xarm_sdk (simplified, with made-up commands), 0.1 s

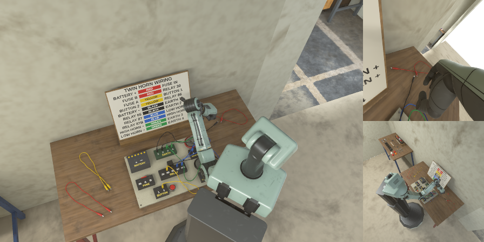R 515 349 156, -3 -2 -100, 90 -43 -2, 9, tips 22 36 129, 23 76 131, 8 52 89, -13 48 80. Base. Camera -411 11 1574, 49 26 -83, 51 -86 3
arm.set_servo_cartesian([514.7, 349.2, 156.4, -178.9, 1.9, 64.4])
arm.set_gripper_position(67)
arm.move_thumb(21.9, 36.1, 129.1)
arm.move_index(23.4, 76.2, 130.6)
arm.move_middle(8.3, 52.2, 89.1)
arm.move_ring(-13.3, 48.2, 79.6)
base.move(0.0, 0.0, 0.0)

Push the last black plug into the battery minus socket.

arm.set_servo_cartesian([543.8, 335.2, 145.2, -179.1, -3.5, 52.1])
arm.set_gripper_position(69)
arm.move_thumb(21.8, 36.0, 129.1)
arm.move_index(22.7, 76.9, 130.5)
arm.move_middle(8.3, 52.2, 88.6)
arm.move_ring(-13.3, 48.2, 79.7)
base.move(0.2, 0.0, 0.0)
